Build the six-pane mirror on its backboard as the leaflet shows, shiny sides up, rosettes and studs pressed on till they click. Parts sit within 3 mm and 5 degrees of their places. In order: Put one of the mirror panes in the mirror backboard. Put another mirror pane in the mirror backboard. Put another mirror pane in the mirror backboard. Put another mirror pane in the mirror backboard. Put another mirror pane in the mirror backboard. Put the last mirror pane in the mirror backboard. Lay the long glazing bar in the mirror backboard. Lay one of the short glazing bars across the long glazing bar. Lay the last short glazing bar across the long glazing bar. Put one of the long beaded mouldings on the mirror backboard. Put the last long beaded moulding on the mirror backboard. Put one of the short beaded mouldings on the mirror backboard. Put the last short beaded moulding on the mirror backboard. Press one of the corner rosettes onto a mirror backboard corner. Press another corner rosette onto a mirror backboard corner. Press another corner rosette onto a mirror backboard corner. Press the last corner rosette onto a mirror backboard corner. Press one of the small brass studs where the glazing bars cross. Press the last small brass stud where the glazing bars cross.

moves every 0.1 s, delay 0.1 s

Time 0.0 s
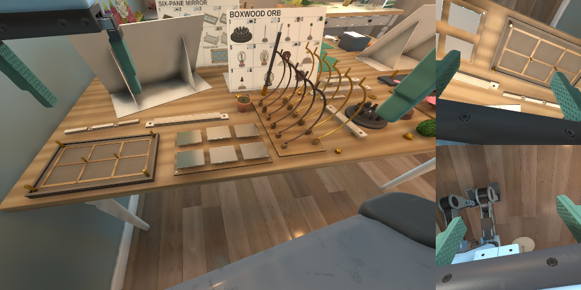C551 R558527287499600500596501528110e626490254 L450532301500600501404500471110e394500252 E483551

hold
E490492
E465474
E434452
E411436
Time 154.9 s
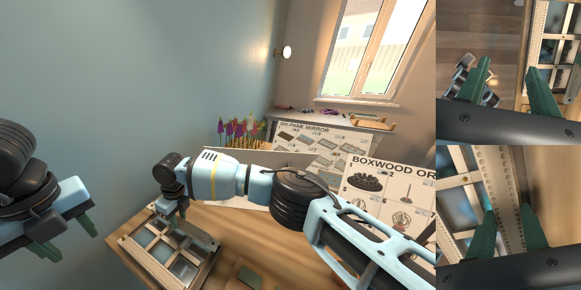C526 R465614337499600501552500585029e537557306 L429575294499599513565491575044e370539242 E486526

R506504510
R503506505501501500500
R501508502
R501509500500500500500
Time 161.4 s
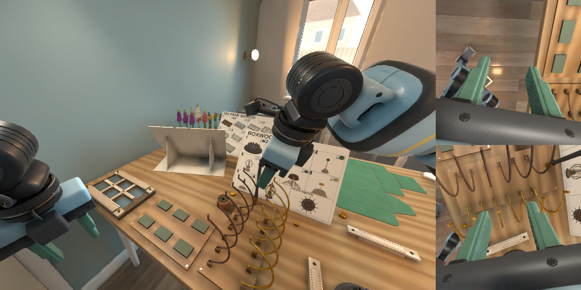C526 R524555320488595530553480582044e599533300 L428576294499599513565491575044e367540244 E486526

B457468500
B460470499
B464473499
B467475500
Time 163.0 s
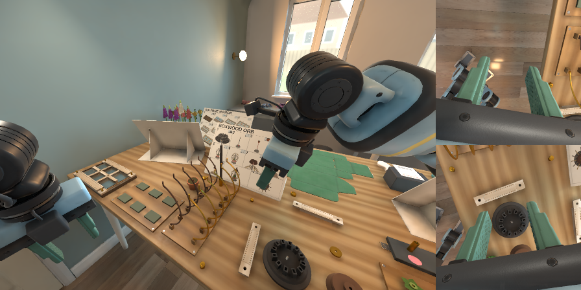C526 R524555320488595530553480582044e602533298 L428576294499599513565491575044e369540242 E486526

hold
R510508506499500499500
R521517512497500499500
R530525517496500499500
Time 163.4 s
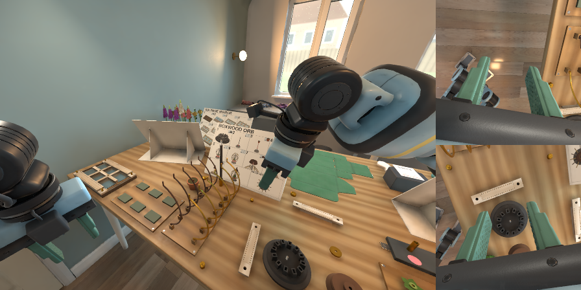C526 R529559323489595528553482583044e606535296 L428576294499599513565491575044e370540242 E486526

R535528520496500498500
R537530521495500498500
R538531521495500498500
R538531522495501498500
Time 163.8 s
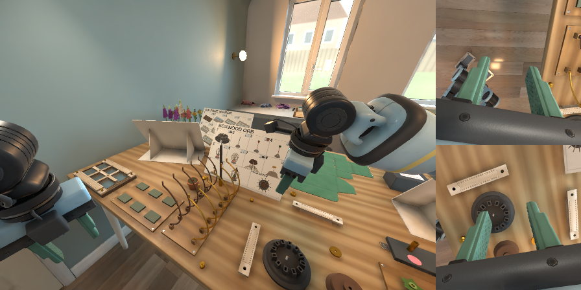C526 R545572332491597521553486584044e616544290 L428576294499599513565491575044e369540242 E486526

R538530522496501498500
R538531522496500498500
R538531521495500498500
R538530521495500498500
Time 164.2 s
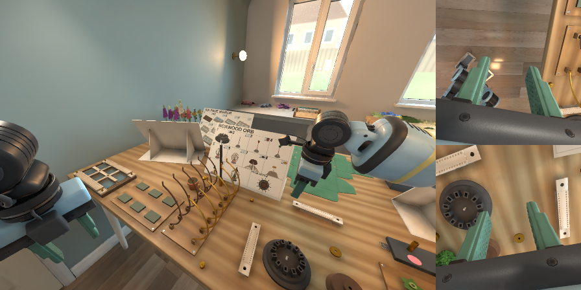C526 R560584341494599515553491584044e621548286 L428576294499599513565491575044e369540242 E486526

R537530522496500498500
R537530522496500498500
R538531522495500498500
R537530522496501498500
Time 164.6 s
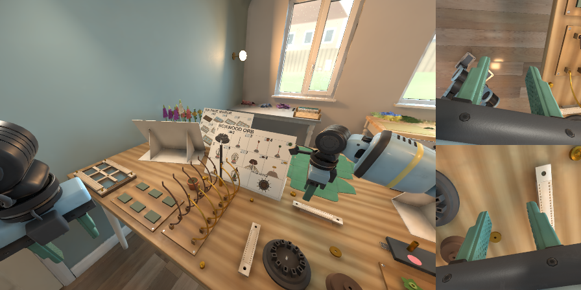C526 R579600351497600506552497585044e622554284 L428576294499599513565491575044e369540242 E486526

R536530521496501498500
R531528518496500498500e494506506
R523526514498500498500e494504507
R512522508499500499500
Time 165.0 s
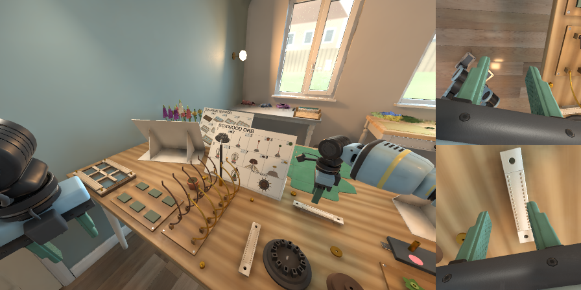C526 R592610358499600500553500585044e620554285 L428575294499599513565491575044e369539241 E486526

R504518503
R500512500
hold
hold
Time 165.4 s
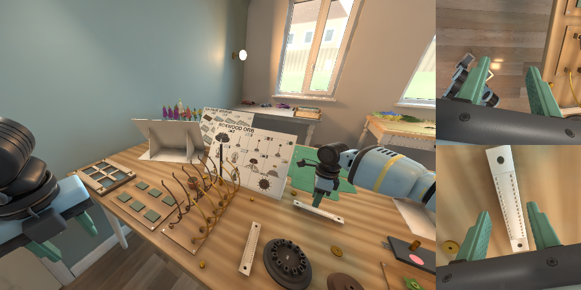C526 R594616359499600500553500585044e619557286 L429574294499599513565491575044e370539242 E486526

hold
R499512502500501500500
R498523503
R498524502500501500500
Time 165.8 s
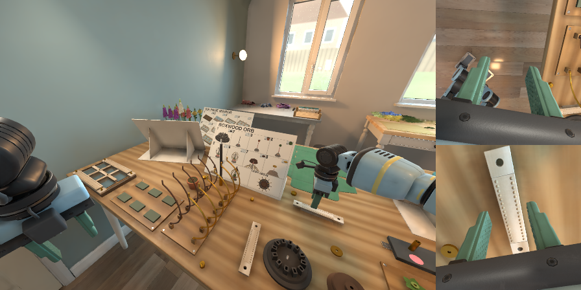C526 R593620360500600500554500584044e619558287 L429574294499599513565491575044e370539242 E486526

R500519501
R500516500
R500513500
R500507500
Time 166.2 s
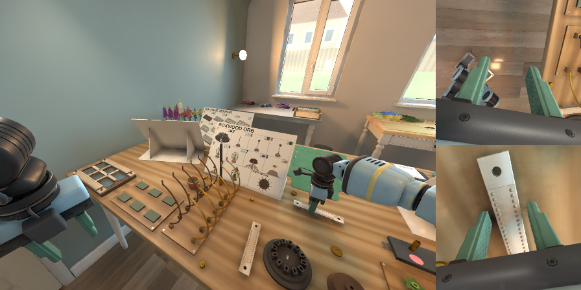C526 R593628360500600500554500584044e617561288 L429574294499599513565491575044e370539242 E486526

hold
hold
R500500500500500500460
R500500500500500500460
R500500500500500500463
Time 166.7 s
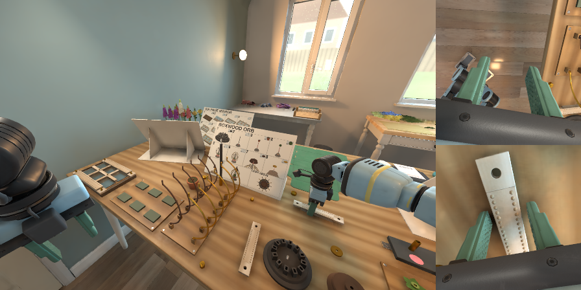C526 R593629360500600500554500584030e617562288 L429574294499599513565491575044e370539242 E486526

hold
hold
hold
R500488500 L508503500501505500500
R500476500 L516506501502510500500
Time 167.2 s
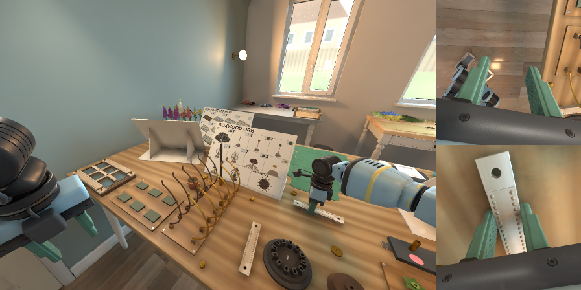C526 R593629360500600500554500584029e617562288 L429574294499599513566491575044e370539242 E486526

R500468500 L523509502503513501500
R500465500e503485499 L527511502504516501500
R500469500 L530512502504517501500
R500476500 L530512502504518502500
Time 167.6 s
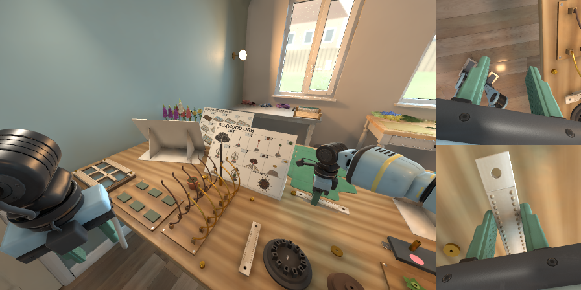C526 R593614360500600500554500584029e618557287 L440579295501598518580489558044e373541246 E486526

R500488500 L530511502504518502500
L529511502504517502500
R500500500 L529512502504517502500
L530511502504517502500e516502516
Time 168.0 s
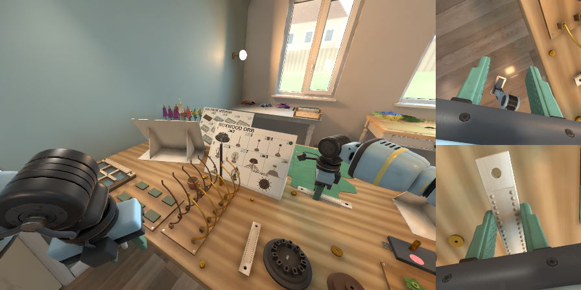C526 R593610360499600500554500584029e619555287 L455584296503597524595489530044e381544256 E486526

L530511502505517502500e516501515
L530511502505518503500
L530511502505517503500
L529512502505517503500
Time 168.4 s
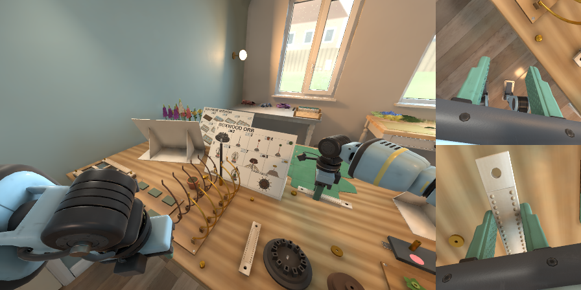C526 R593609360500600500554500584029e619554287 L468589296506595530600492504044e389544263 E486526

L529512502505517503500
L529511502505517504500
L530511502506517504500
L530511502506517504500e525501513
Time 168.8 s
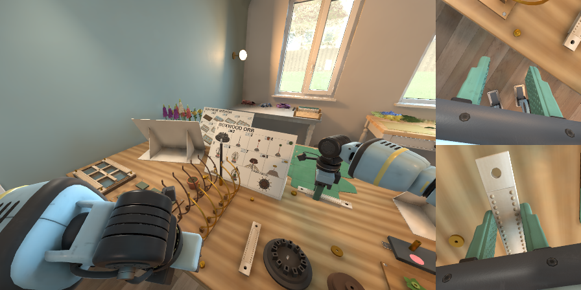C526 R593609360500600500554500584029e619554287 L481594297509593535597499477044e399547270 E486526

L530511502506516505500e524498512
L530511502506516505500
L529511502506516505500
R500501500500500499500 L529512502506517505500
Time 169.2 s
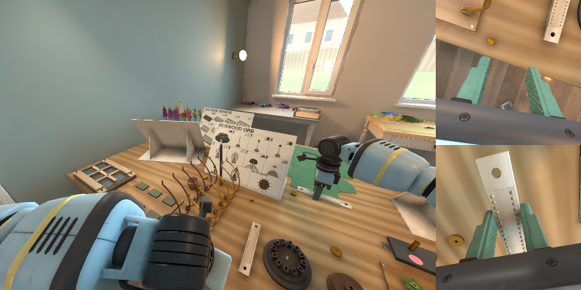C526 R593610360499600500554500584029e618555287 L493600298511591540590509457044e408547274 E486526

L531512503506516505500
L533513505505514505500
L535515512502508501500
L534515520498499496500
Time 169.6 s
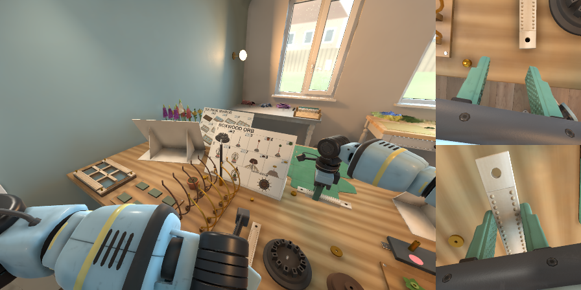C526 R593610360500600500554500584029e618555287 L509606302514588544577518439044e424550279 E486526

L525513522495491492500
L515509521494487491500e510513501
L510509519494487492500e509509501
L508511517495489494500e508511500
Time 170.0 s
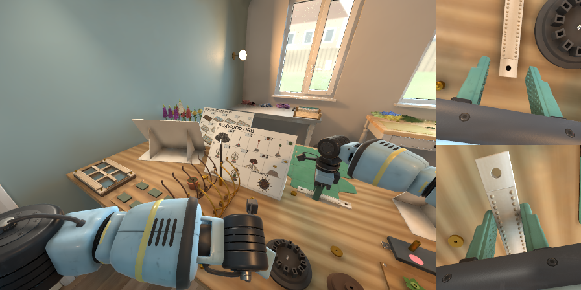C526 R593610360500600500554500584029e619554287 L517610310517590540586506449044e430555279 E486526

L507514512497494496500
L504516509
L501510505
L500503501
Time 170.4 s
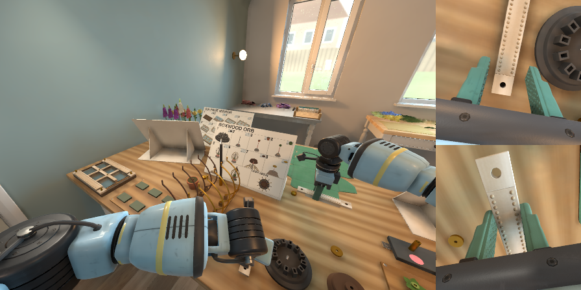C526 R593610360500600500554500584029e619555287 L519616315519591538590500456044e434560279 E486526

hold
hold
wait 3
L499499500
hold
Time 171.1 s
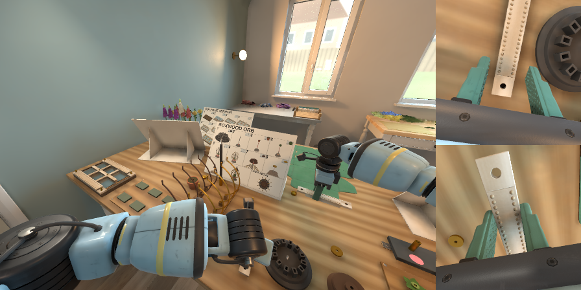C526 R593610360500600500554500584029e618555287 L519617315519591538590500456044e434560279 E486526

hold
hold
L503511504
L505520508500499500500
L505520508
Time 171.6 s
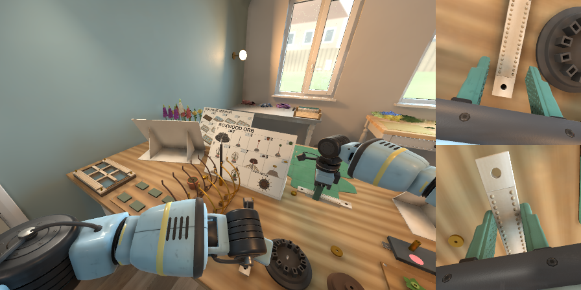C526 R593610360500600500554500584029e619555287 L520620316519591538590500456044e435563279 E486526

L504515507
L503514505
L502512504
L501506503501500500500
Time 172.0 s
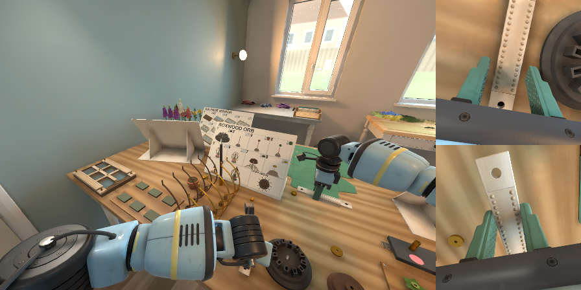C526 R593610360500600500554500584029e618555287 L521626319518591538590500456044e437566278 E486526

L501502501
hold
hold
hold
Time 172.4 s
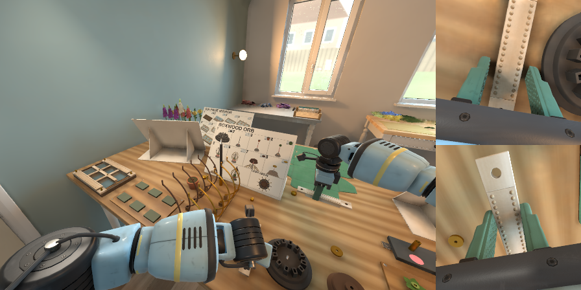C526 R593610360500600500554500584029e618555287 L522628319518590538590500456044e438567278 E486526

L500500500500500500460
L500500500500500500460
L500500500500500500464
hold
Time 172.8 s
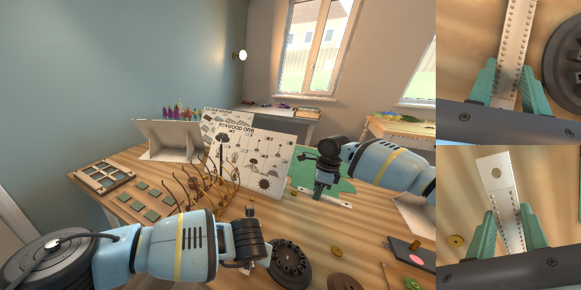C526 R593610360500600500554500584029e618555287 L522628319518590538590500456029e438567278 E486526

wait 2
R491493495501496501500 L498489496
R482485489502492501500 L496477492
R474478483504489501500 L495468493499500500500
R468474480504486501500 L494466493498500501500
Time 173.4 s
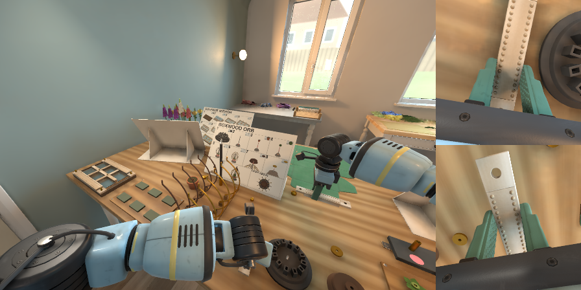C526 R589607358499600502549499587029e620554286 L521623317518590538590500456029e436564278 E486526

R466472479504485501500 L483471483496500503500e483480501
R465472480504484501500 L470481471494501504500e472483499
R464472479504484501500 L462490465494501504500e465490496
R464472479505485500500 L460496462494501504500e465494494
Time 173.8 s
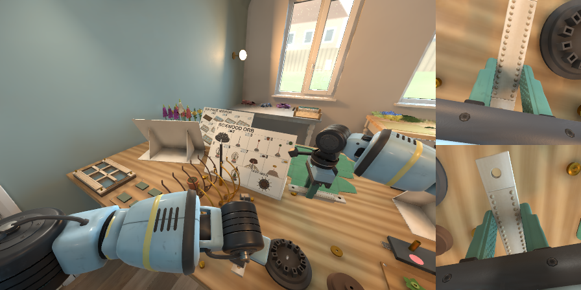C526 R574595349497600509528492596029e622551284 L513610310516593533590501456029e428556279 E486526

R465472480505485500500 L460498460494501505500
R466472479504484500500 L459498460494501505500
R465471479505484500500e493487507 L457498464494502504500
R464472479505485499500 L454498468494502504500
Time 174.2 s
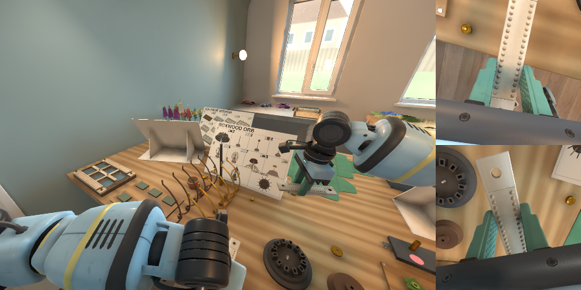C526 R557580339494598516502484599029e620546286 L493608291510596525589503454029e409554274 E486526

R464472479505485499500 L450498475494501504500e458494480
R464472479505484499500 L447498484495501504500e455493475
R466472480505485498500 L447499495496502503500e454495470
R466472480506485498500 L447499504496502502500e457496467
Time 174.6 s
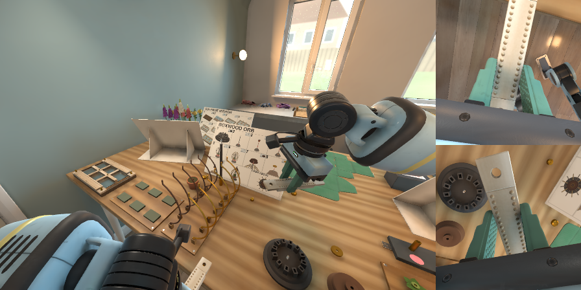C526 R541568329491597523478476595029e613539292 L471607282505598518587504451029e389551263 E486526

R467474481506486498500 L447499512e460497465
R470477482505487498500 L449499518499501501500e467498467
R477481487504490499500 L450499520499501501500e473498469
R485487491502493499500 L451500519498500501500
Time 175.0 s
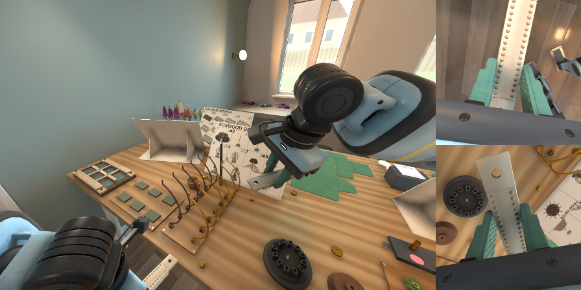C526 R528557322489595528460470587029e605534296 L451607287504599515586504449029e377550252 E486526

R493494495 L456503514495497502500
R498498499 L463506508491494502500
R500500501 L476507503491494502500
L487505501493495502500
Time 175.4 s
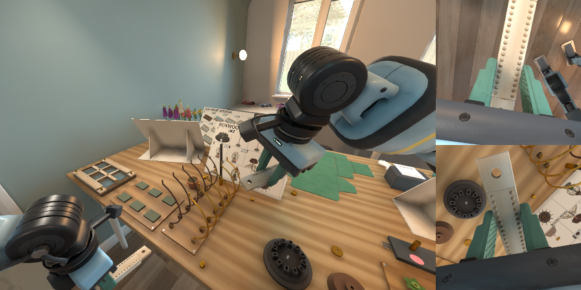C526 R524554319488595529455469583029e602532297 L430608293501600505589501454029e369551242 E486526

R500500500501500500500 L494503500
hold
hold
hold
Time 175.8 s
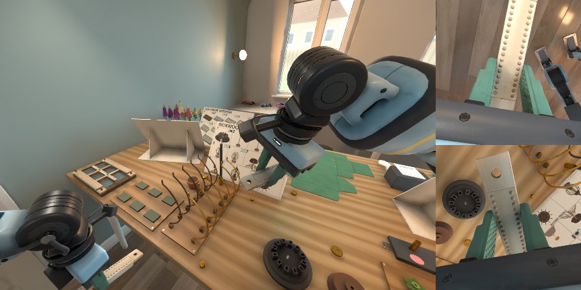C526 R524554319488595530455468583029e602532297 L428610293500600500590500456029e369551242 E486526

L500499500
R500494500e495507505 L500493500e501506499
R500484500e489510509 L500484501e502510498
R500478500500500500500e487504508 L500479501e504507498
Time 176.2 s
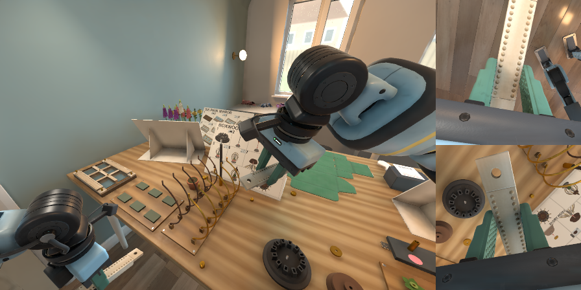C526 R524553320488595530455467583029e599537300 L428609294500600501590500456029e369556243 E486526

R500477500e488499505 L500478500e505503498
R500479500e490496503 L500479500501500501500e505500497
R500486500e493496501 L500485500e506501497
L501495499499500500500e505508498
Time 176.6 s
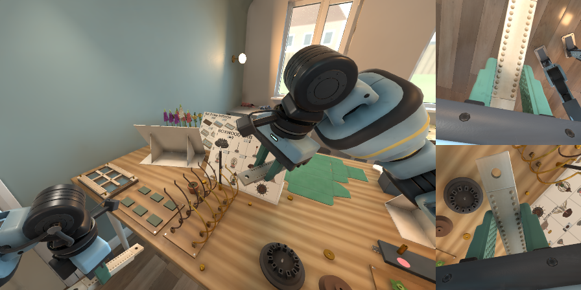C526 R523554323488595530455467583029e595545305 L427609297499600501590501457029e370565245 E486526

R500501501 Le503509500
hold
R500498500500500500500
L500499500
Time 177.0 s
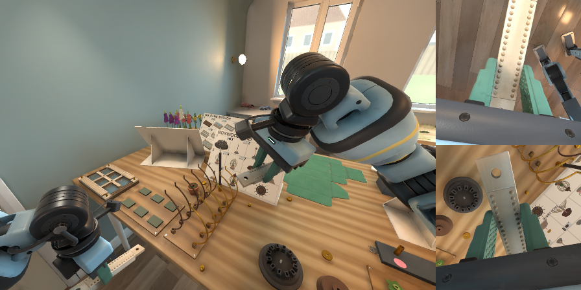C526 R523555324488595530455468583029e594546305 L427611297500600500590500457029e372570245 E486526

hold
B503502500
B508505500
B514509500
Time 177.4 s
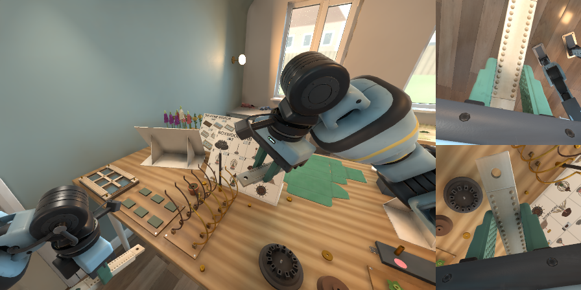C526 R523555324488595530454468583029e593546306 L427610297499600500590501457029e371570245 E486526

B521514500
B528518500
B534521500
B539524500
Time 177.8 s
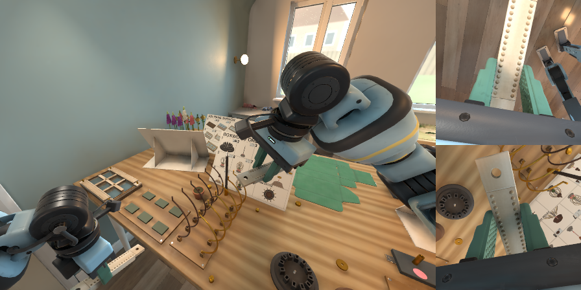C526 R523555324488595530454468583029e595546304 L427610297499600500590501457029e373570244 E486526

R499501501 B543527500
B548530499
B551533499
B554534500
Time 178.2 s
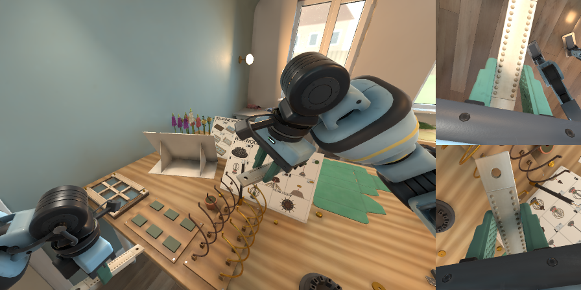C526 R523555324488595530454468583029e594546305 L427610297500600500590500457029e372569245 E486526

B557536500
B558537500
B558537500
B559537500
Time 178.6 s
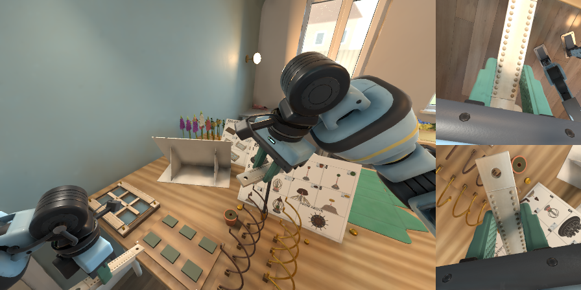C526 R523555324488595530454468583029e594546305 L427611297500600500590500457029e372569245 E486526

B559537499
B557536499
B554534500
B551532500
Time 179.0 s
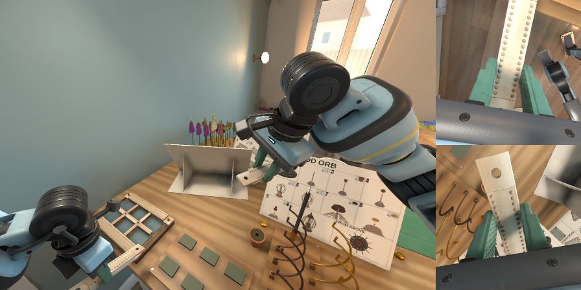C526 R523555324488595530454468583029e594546305 L427611297500600500590500457029e372569245 E486526

B548531500
B544528500
B540525500
B535522500
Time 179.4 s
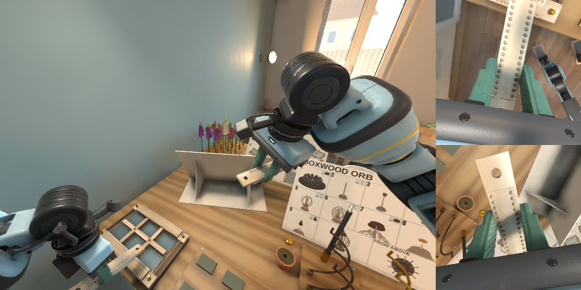C526 R523555324488595530454468583029e596546303 L427611297500600500590500457029e374569243 E486526

B529518500
B522514500
B516510500
B510506500
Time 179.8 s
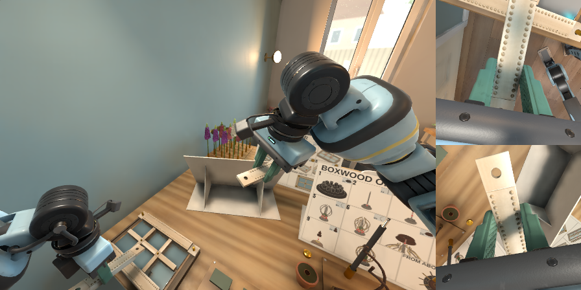C526 R523555324488595530454468583029e595546304 L427611297500600500590500457029e373569244 E486526

hold
hold
hold
hold
